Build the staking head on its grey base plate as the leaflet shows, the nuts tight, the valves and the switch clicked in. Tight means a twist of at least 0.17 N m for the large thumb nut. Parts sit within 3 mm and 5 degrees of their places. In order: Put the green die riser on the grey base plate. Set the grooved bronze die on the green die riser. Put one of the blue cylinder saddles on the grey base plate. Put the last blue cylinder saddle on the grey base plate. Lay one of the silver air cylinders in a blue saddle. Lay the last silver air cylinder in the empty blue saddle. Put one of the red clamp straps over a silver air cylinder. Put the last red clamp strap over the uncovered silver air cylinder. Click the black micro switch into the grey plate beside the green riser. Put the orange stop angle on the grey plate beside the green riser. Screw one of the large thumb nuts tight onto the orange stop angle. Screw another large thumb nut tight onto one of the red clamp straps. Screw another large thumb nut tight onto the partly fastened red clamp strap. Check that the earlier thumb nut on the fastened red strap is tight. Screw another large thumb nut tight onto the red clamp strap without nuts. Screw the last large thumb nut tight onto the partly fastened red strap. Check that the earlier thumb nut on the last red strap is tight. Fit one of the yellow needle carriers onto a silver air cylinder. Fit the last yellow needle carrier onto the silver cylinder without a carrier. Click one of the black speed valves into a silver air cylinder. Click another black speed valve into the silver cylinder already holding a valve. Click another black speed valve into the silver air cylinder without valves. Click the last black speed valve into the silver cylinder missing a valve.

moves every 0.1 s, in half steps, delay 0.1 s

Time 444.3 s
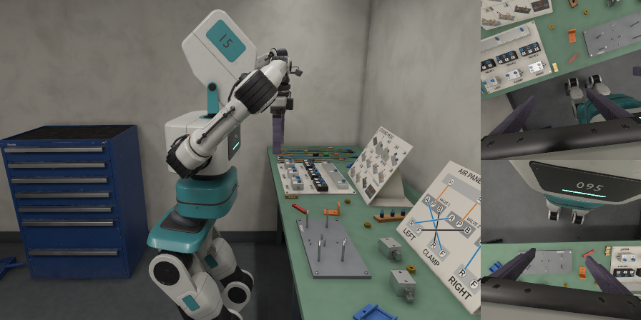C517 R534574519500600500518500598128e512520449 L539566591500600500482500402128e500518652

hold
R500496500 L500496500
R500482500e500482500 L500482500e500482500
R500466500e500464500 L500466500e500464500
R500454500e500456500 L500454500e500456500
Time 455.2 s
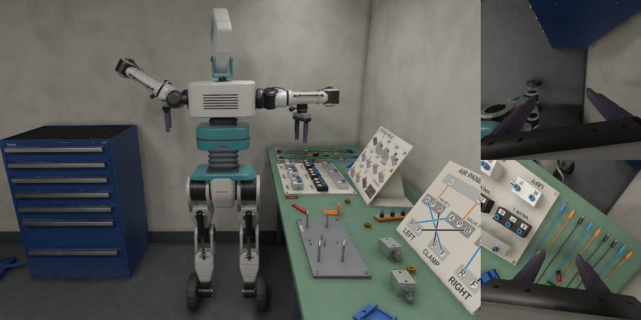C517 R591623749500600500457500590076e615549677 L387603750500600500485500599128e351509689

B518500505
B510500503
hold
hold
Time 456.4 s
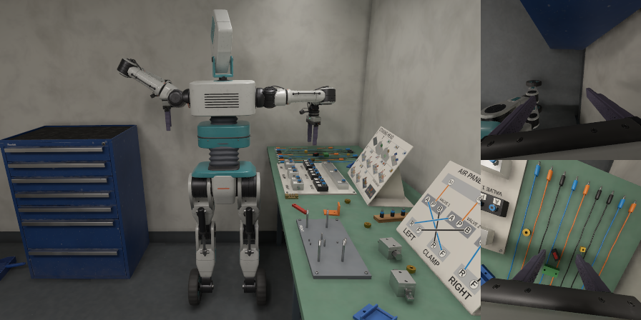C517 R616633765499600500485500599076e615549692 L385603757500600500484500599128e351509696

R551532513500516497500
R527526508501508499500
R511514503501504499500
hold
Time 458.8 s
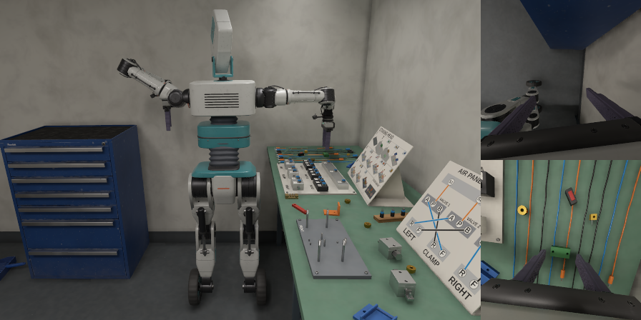C517 R636640763500600500502500600076e614550694 L385603757500600500484500599128e351509696

hold
hold
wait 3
R499512501
R499526501
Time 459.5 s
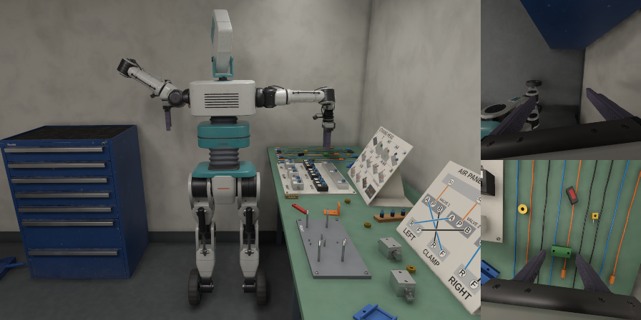C517 R636640762500600500502500600076e614550694 L385603757500600500484500599128e351509696

R500538500
R500542500
R500534500
R499522501e500498511
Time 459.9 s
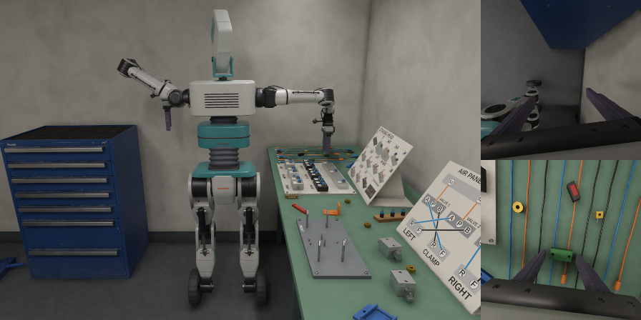C517 R636648762500600500502500600076e614551697 L385603757500600500484500599128e351509696

R500512500e500496508
hold
hold
R500500500500500500470
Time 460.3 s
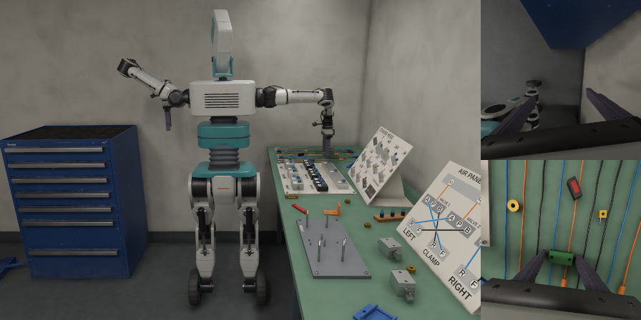C517 R636651763500600500502500600076e613551699 L385603757500600500484500599128e351509696

hold
hold
hold
hold
hold
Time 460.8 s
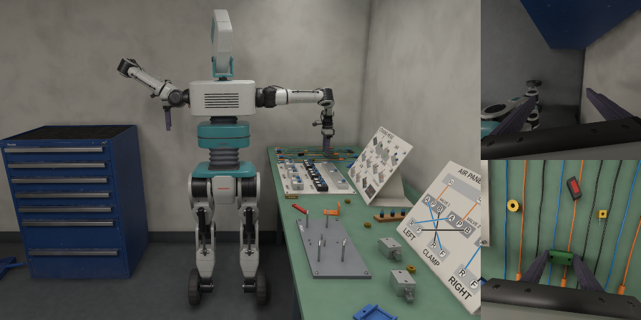C517 R636651763500600500502500600057e613551699 L385603757500600500484500599128e351509696

hold
hold
R500484500
R499468496
R495448480500492500500
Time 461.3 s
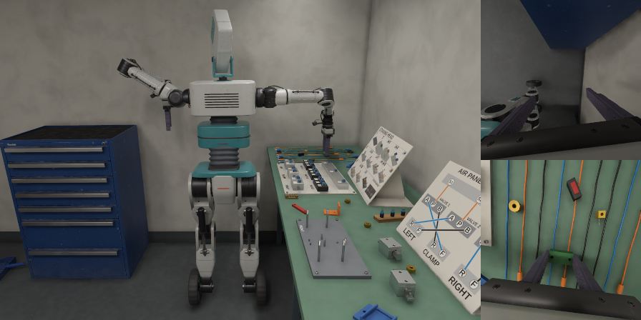C517 R636649763500600500502500600057e613551698 L385603757500600500484500599128e351509696

R491436462500482500500
R486436444500474500500
R484444436500470500500
R485454440499472501500
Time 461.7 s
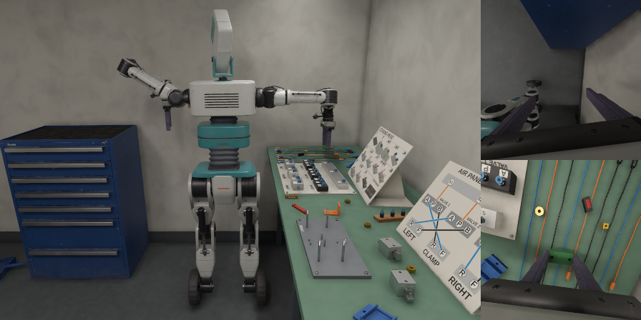C517 R633636753501600501487499599057e615551684 L385603757500600500484500599128e351509696

R487464451499478501500
R491478467499484501500
R495486477499490501500
hold
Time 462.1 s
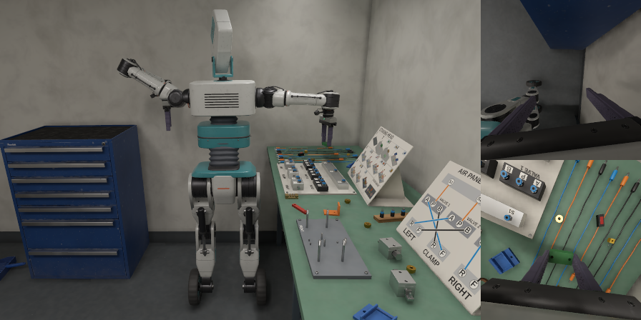C517 R631629744500600501472500596057e614553671 L385603757500600500483500599128e351509696

R499498499500498500500
hold
hold
hold
B496500496
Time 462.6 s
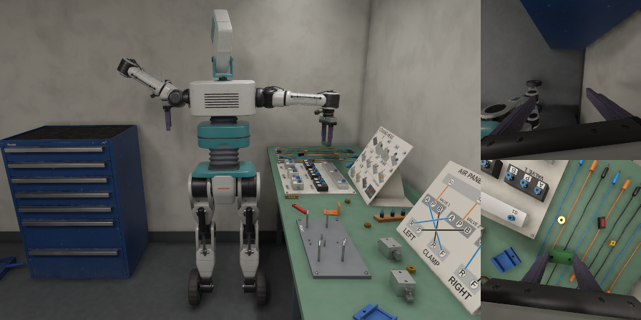C517 R631628743500600500471500596057e614553670 L385603757500600500484500599128e351509696

B487500488
B477500480
R502498493 B468501472
L501498499 B459502465
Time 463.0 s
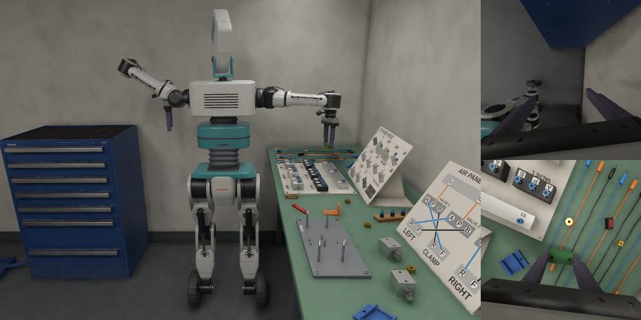C517 R633629733500600500474500597057e614553660 L388604755500600500487500599128e352509695

B452502458
B446502452
R500500497 B441503448
B436503445
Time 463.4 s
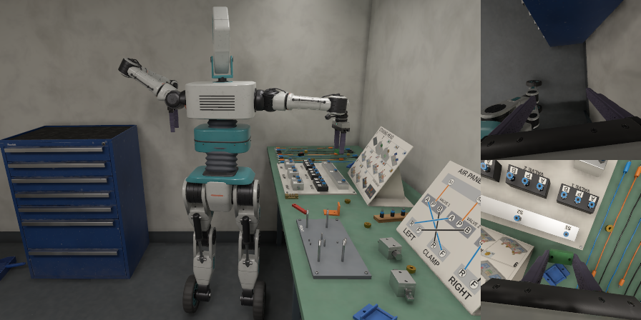C517 R638628692500600500486500599057e610553622 L398603745500600500499500600128e355509690

R499498499 B434503442
L500500500 B433504440
B433504441
B434504442
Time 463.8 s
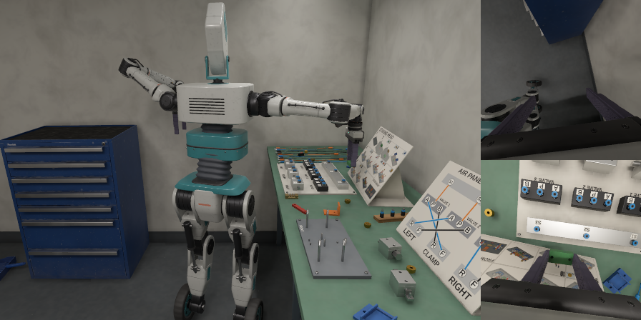C517 R637629634500600500504500600057e596553570 L410603729500600500517500599128e358509683

B437503445
B442503448
B447503453
B453502459
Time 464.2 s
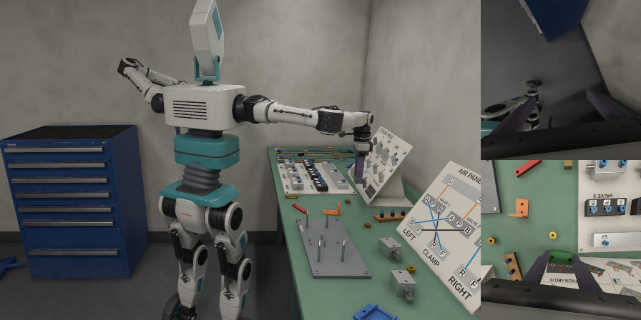C517 R625628579500600501521499598057e575553523 L418603711500600500534500594128e359509675

B460501465
R501500501 B469501472
L499502501 B478500480
R501500504 B487500489
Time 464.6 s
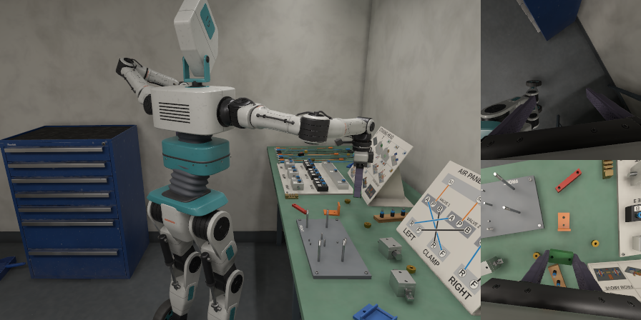C517 R613628545501600501532499595057e557553495 L422603700500600500544500590128e359509670

R501500504 B495500493
B500500485
B501500470
B500500458
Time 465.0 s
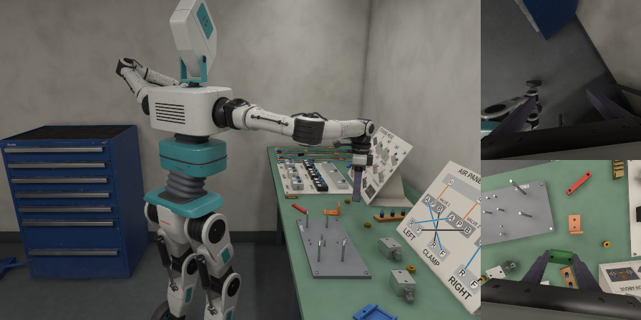C517 R610628536500600500535500594057e552553489 L424603698500600500547500588128e360509670

R499500496 L501498499 B500500457
B500500469
hold
R501498504 L497502500
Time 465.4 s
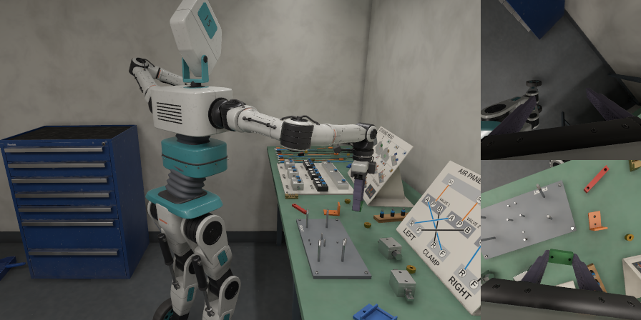C517 R605629517500600501546499589057e541553477 L440603699500600500557500582128e372509680

L497500500
hold
hold
hold
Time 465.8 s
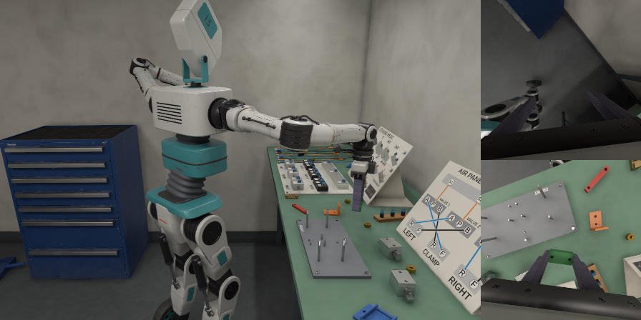C517 R605628517500600500546500589057e542553477 L439603699500600500557500582128e372509680

R483502488500494500500
R464504476500486500500
R438508457500476500500
R417512441500468500500e410514453
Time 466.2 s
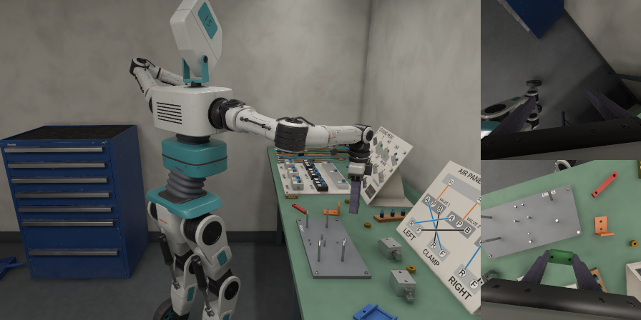C517 R599629514501600500539500592057e538553475 L439603700500600500557500582128e372509680

R407514433501464501500e394514454
R403516435500464503500e395506464
R416518442499468501500e406504476
R432520454499474501500e423500485
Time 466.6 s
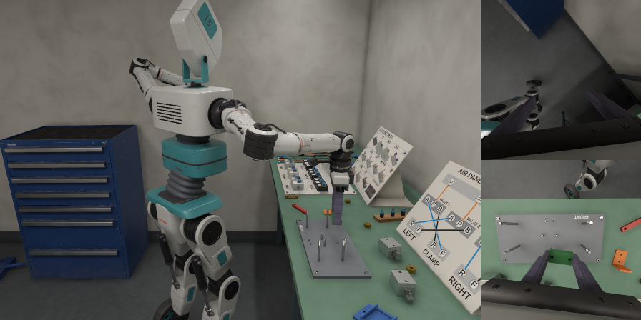C517 R579633499501600500513500599057e515556465 L439603699500600500557500582128e372509680

R454522469500482503500e452500493
R474520481500490503500
R489512491
hold
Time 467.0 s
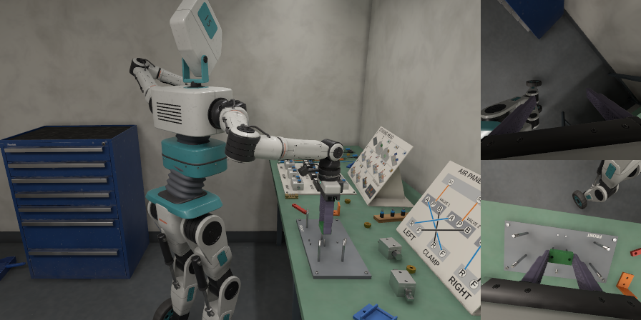C517 R570637493500600500501500600057e503556463 L439603699500600500557500582128e372509680

hold
R501500501
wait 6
R499500499
hold
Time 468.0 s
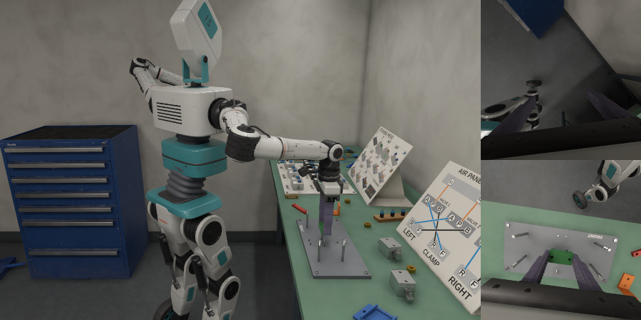C517 R570637493500600500502500600057e503556463 L439603700500600500557500582128e372509680

hold
hold
R497506497500498500500
R493514496
R496518496
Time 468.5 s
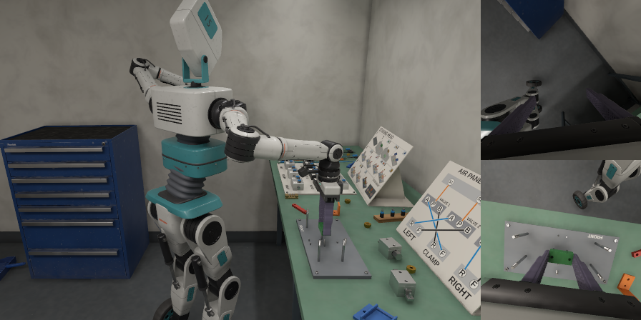C517 R570638493500600500501500600057e503556463 L439603700500600500557500582128e372509680

R499518499
R500516500
R500512500
R500506500
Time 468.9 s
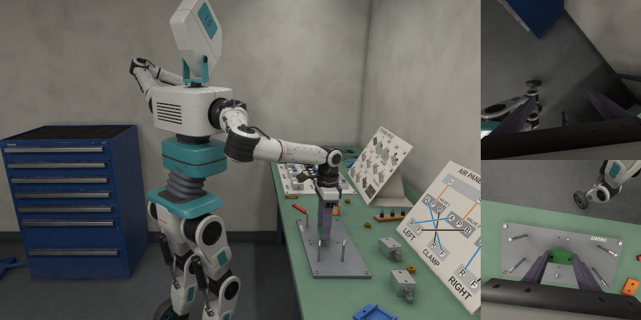C517 R569642492499600500501500600057e503556463 L439603700500600500557500582128e372509680

hold
hold
hold
R500514500
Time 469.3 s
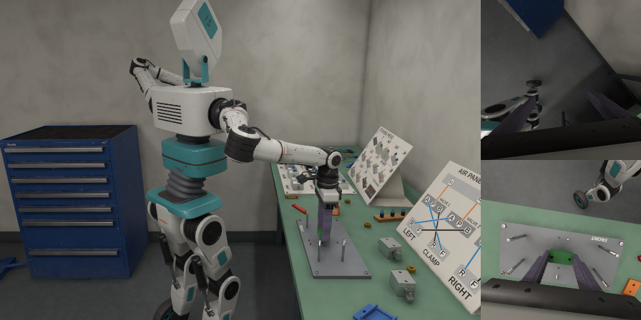C517 R569643492500600500501500600057e503556463 L439603700500600500557500582128e372509680

R500526500e500510500
R500526500
R499520499
R499510499
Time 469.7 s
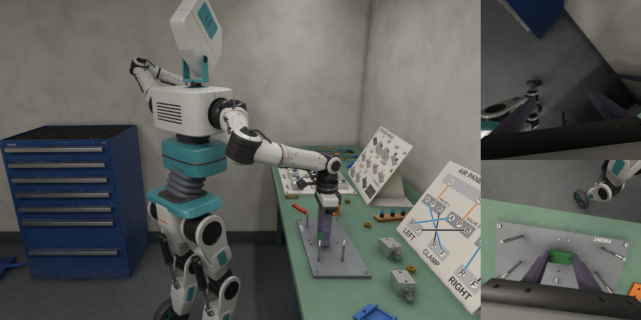C517 R569647492500600500501500600057e504558463 L439603700500600500557500582128e372509680

hold
hold
R500502500500500500510
R500502500500500500509
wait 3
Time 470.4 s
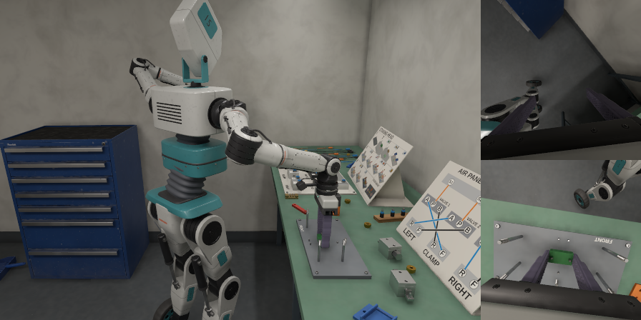C517 R569648492500600500501500600057e504558463 L439603700500600500557500582128e372509680

R500500500
hold
hold
R500480500
R500458503500498500500
